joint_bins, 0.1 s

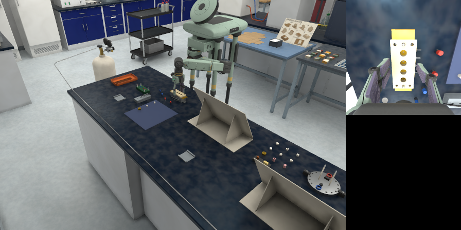R joints -91 98 75 129 74 96 51, 552 153 61, 0 0 -100, 100 -2 0, 66. Torso joints 609. Base. Camera 1719 1460 1027, -54 -63 -56, -76 65 0

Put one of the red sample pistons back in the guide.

128 129 125 127 125 129 128 139 128 128 128 128
